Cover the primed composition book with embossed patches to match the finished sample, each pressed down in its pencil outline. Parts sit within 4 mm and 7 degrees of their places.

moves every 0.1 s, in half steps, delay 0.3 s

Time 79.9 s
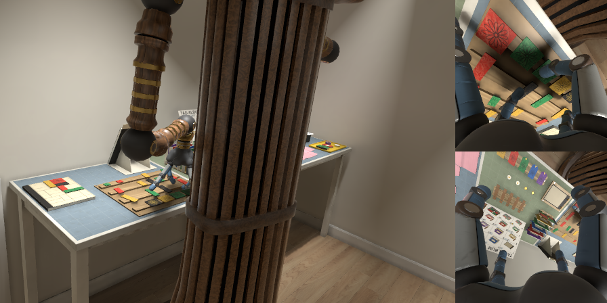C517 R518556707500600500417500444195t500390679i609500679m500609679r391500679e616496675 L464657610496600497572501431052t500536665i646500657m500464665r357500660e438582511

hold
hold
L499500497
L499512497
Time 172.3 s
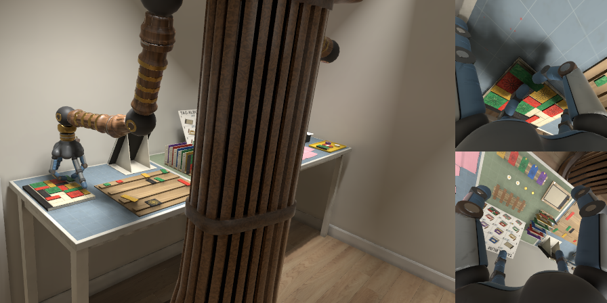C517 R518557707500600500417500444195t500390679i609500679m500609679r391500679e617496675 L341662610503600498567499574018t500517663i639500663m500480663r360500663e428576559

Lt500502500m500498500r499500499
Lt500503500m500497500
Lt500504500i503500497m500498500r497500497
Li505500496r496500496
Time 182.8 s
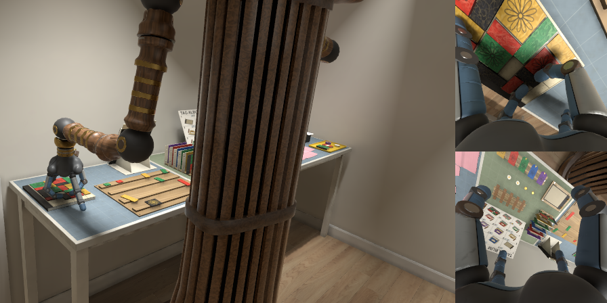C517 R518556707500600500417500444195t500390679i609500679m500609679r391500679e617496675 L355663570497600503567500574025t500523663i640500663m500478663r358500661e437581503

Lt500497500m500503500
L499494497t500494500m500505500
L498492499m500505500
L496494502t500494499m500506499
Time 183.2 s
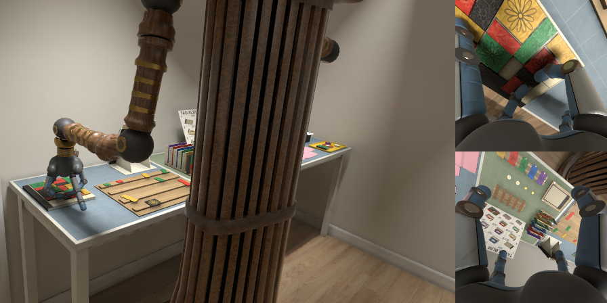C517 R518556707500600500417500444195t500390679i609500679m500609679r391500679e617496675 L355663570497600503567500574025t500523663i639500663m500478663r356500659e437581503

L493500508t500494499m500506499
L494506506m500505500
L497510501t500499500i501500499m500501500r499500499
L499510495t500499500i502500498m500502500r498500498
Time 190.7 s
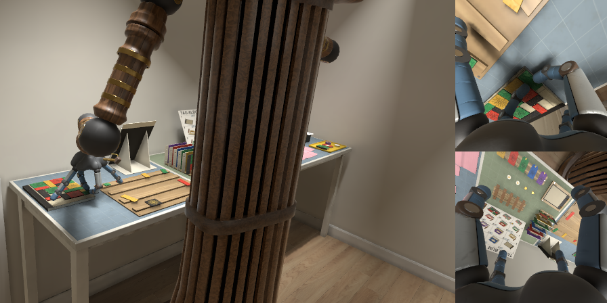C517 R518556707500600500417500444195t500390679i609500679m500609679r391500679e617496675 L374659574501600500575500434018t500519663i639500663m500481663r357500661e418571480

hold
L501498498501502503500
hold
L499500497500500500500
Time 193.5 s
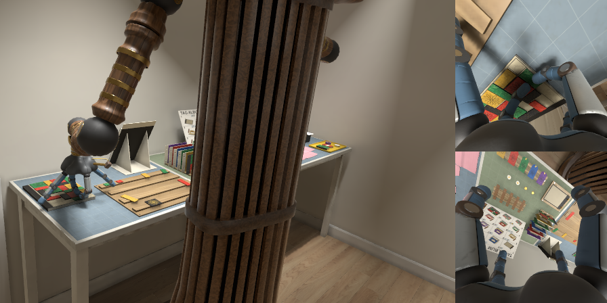C517 R518556707500600500417500444195t500390679i609500679m500609679r391500679e617496675 L368662571500600500574500433012t500515663i646500658m500484663r354500657e417571482

Lt500499500i500500501m500501500r501500501
Li499500501r501500501
Li497500503r499500499
Li498500502
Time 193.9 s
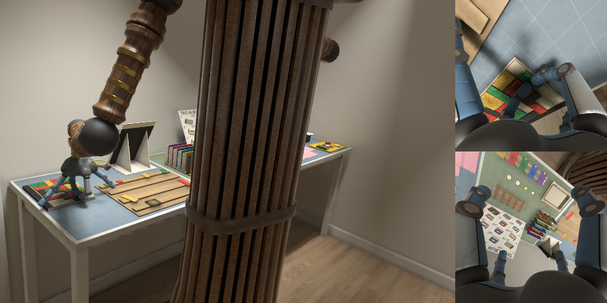C517 R518556707500600500417500444195t500390679i609500679m500609679r391500679e617496675 L368664571500600500574500433006t500513662i645500658m500487662r356500659e417571482

hold
Lr501500501
L503502499r502500502
L512492507t500504502i501500499m500496502r501500501
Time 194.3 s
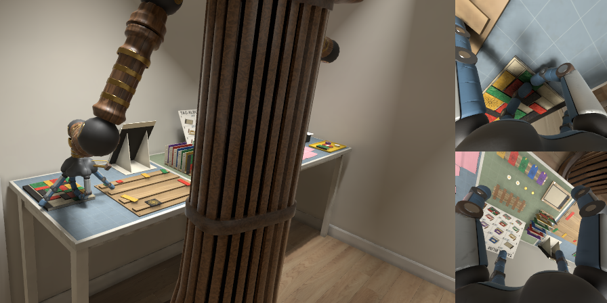C517 R518556707500600500417500444195t500390679i609500679m500609679r391500679e616496675 L368664571500600500574500433005t500512661i642500661m500488661r356500660e417571482

L525480520500498500500t500509502i502500498m501491502r499500499e501502505
L552472541500490500500t500512501m501488501r497500497e510508518
L576474560500480500500i504500497m500490500e526520534
L588478571500464500500i504500496r496500496e542528551
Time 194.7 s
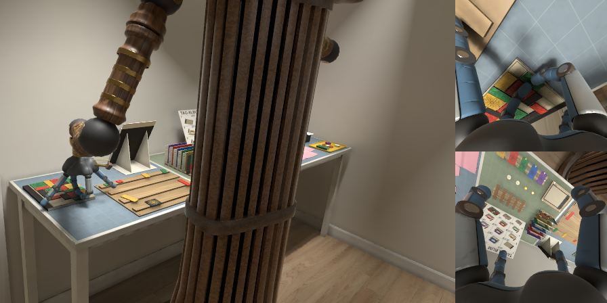C517 R518556707500600500417500444195t500390679i609500679m500609679r391500679e616496675 L369663573500600500574500433010t500515662i643500660m500486662r357500660e418572482

L591484578500450500500i503500497e549532562
L589488581500440500500i501500499e550530568
L584490581501432498500e548526571
L579492578501430498500e545522573
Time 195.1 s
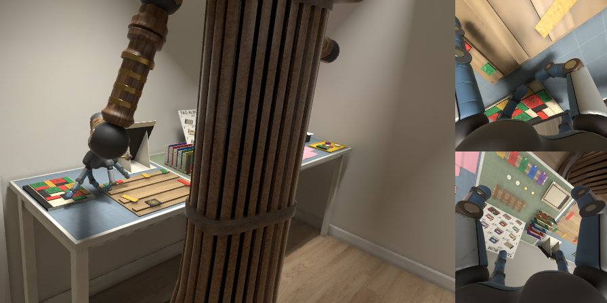C517 R518556707500600500417500444195t500390679i609500679m500609679r391500679e617496675 L386658587500600500587500450031t500525663i645500658m500475663r357500661e423575488

L576496579500430500500e539518575
L574496586500432500500e537516583
L573498593501436498500e537512590
L564500599501446498500e536508599
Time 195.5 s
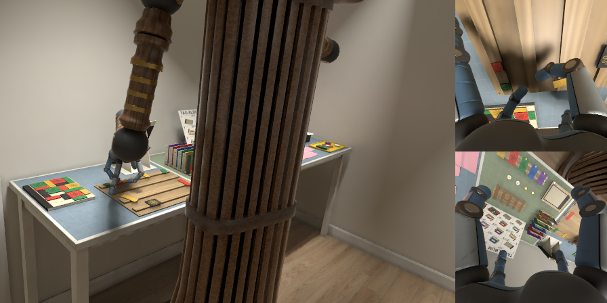C517 R518557707500600500417500444195t500390679i609500679m500609679r391500679e616496675 L405656605500600500600500500032t500525663i646500657m500474663r357500661e433581503

L551504605500458500500
L525506606500476500500
L497508598502490501500
L478508571
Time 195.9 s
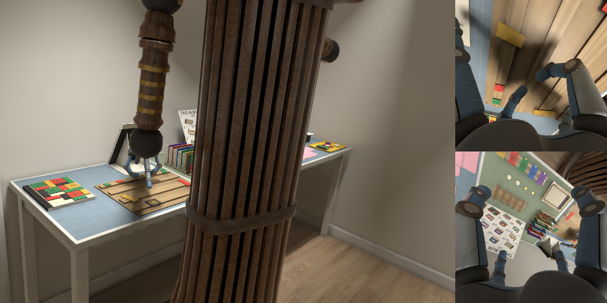C517 R518556707500600500417500444195t500390679i609500679m500609679r391500679e616496675 L420656627500600500590500544032t500525663i646500657m500474663r357500661e441583522

L470506538
L478502513503502499500
hold
hold
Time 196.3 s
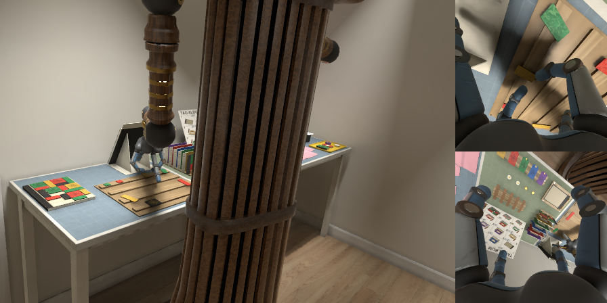C517 R518557707500600500417500444195t500390679i609500679m500609679r391500679e616496675 L419658646500600499586500552032t500525663i646500657m500474663r357500661e448581545

hold
L499514497
L498528499
L498526499
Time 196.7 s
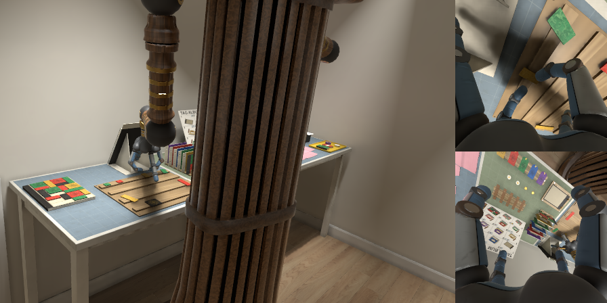C517 R518556706500600500417500444195t500390679i609500679m500609679r391500679e617496675 L417658647500600500586500551032t500525663i646500657m500474663r357500661e448581547

L499514497
L500504496
L500500496
hold
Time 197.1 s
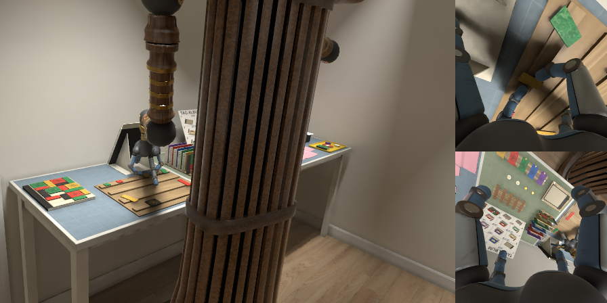C517 R518557707500600500417500444195t500390679i609500679m500609679r391500679e616496675 L417663647500600500586500551032t500525663i646500657m500474663r357500661e448581548

Lt500497500m500502500r497500497
Lt500491500m500508500
Lt500494500m500506500
Lt500499499i497500502m500502499r498500498
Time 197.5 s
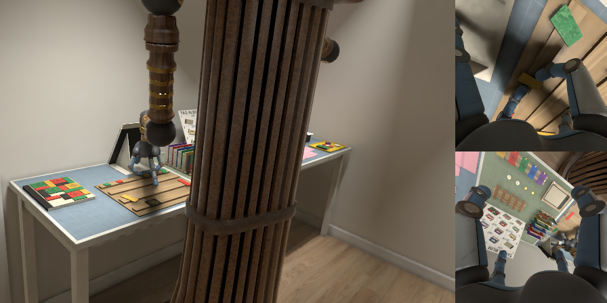C517 R518556707500600500417500444195t500390679i609500679m500609679r391500679e617496675 L417664647500600500586500551032t500525663i646500657m500474663r357500661e448581548

Lt500498500i500499500m500502500r496500496
Lt500495500i501500499m500505500
Lt500496501m500504501
Lt500499499m500501499
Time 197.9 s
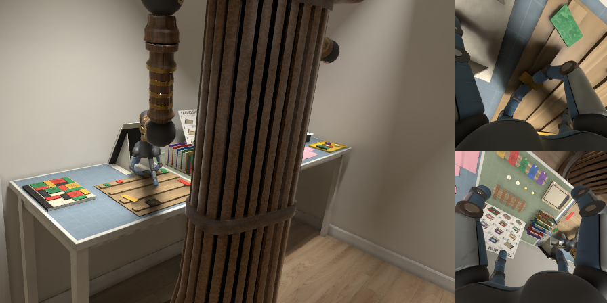C517 R518556707500600500417500444195t500390679i609500679m500609679r391500679e616496675 L417664647500600500586500551021t500520663i644500659m500480662r359500662e448581548

Li497500502m500502498r497500497
Li495500504r498500498
Lm500502498r498500498
hold
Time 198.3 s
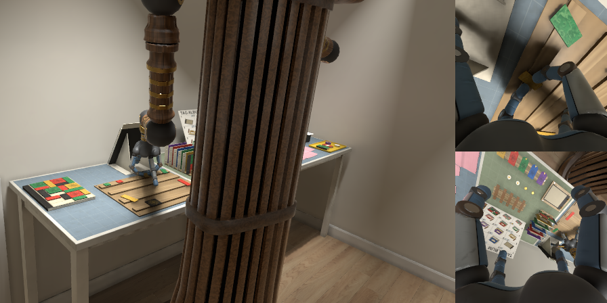C517 R518556707500600500417500444195t500390679i609500679m500609679r391500679e616496675 L417664647500600500586500551018t500518664i646500657m500481664r359500662e448581548

Li498500502r497500497
L499498497
L499492497
L501484494i498500502
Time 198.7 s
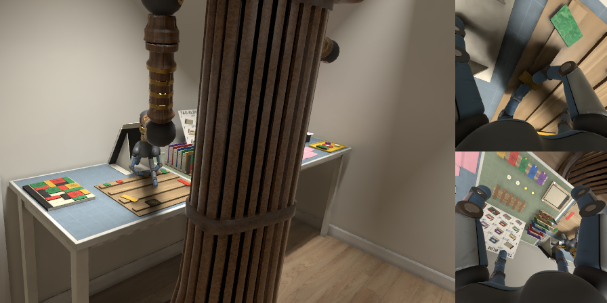C517 R518556707500600500417500444195t500390679i609500679m500609679r391500679e616496675 L417664647500600500586500551018t500518663i641500661m500481663r361500664e448581548

L513484482
L525486466
L533484433
L530480404500504500500
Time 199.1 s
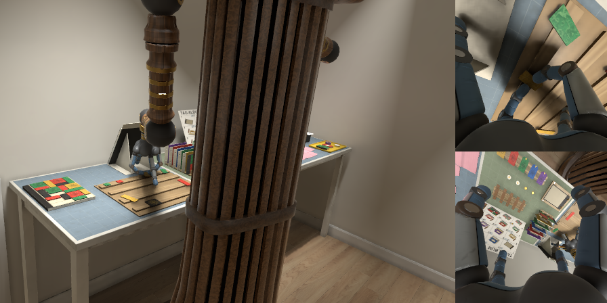C517 R518557707500600500417500444195t500390679i609500679m500609679r391500679e616496675 L417662646500600500586500551018t500518663i640500663m500481663r363500665e448581547

L500482388500512500500
L464484385498524499500
L434490393499538497500e462494412
L417494406499550497500e464490427
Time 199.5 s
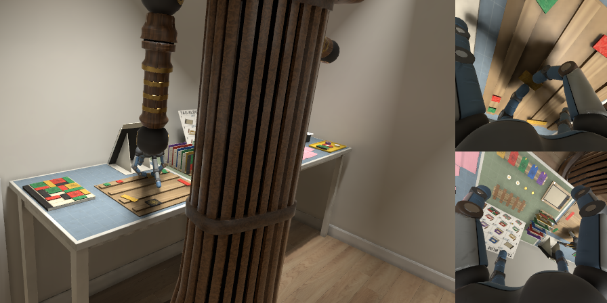C517 R518556707500600500417500444195t500390679i609500679m500609679r391500679e616496675 L424658631499600501587500549018t500518663i639500664m500481663r363500665e445583530

L403496416498558499500e470490445
L397498422498564499500e471490455
L394502427498568499500e471490464
L391502432499568502500e471488471
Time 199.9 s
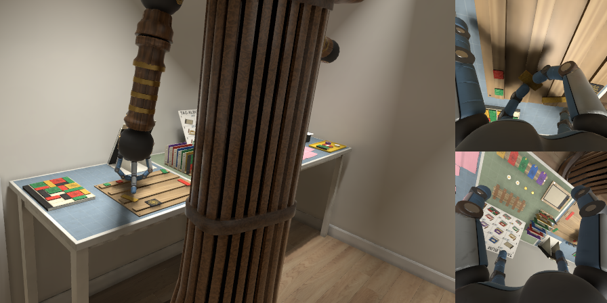C517 R518556707500600500417500444195t500390679i609500679m500609679r391500679e616496675 L408656609500600501598500519018t500518663i639500664m500481663r363500665e436582509

L389502436499564502500e468490479
L387504439499558502500e464490486
L387504444502550501500e465492493
L386506445502540501500e462490498
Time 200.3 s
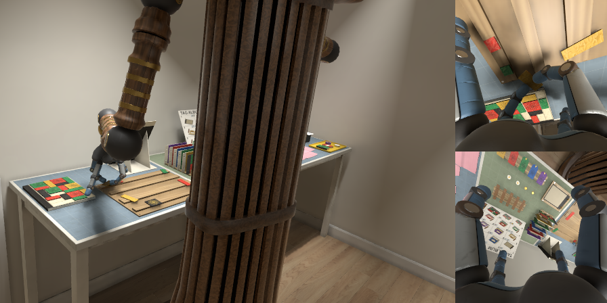C517 R518556707500600500417500444195t500390679i609500679m500609679r391500679e617496675 L385656593500600500595500468018t500518663i639500664m500481663r363500665e429579499

L388508449501528503500e457490505
L396510456501516503500e456490506
L420512466501506503500
L446510477
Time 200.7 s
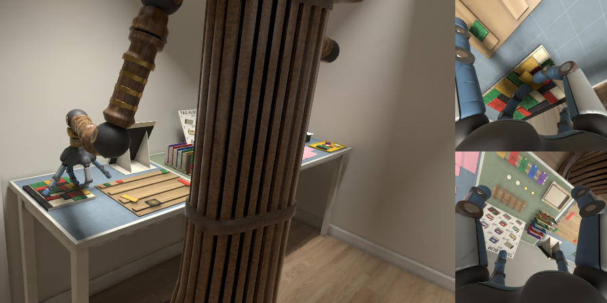C517 R518556707500600500417500444195t500390679i609500679m500609679r391500679e617496675 L360657581501600500577499437018t500518663i639500664m500481663r363500665e421577497

L474506489
hold
hold
hold
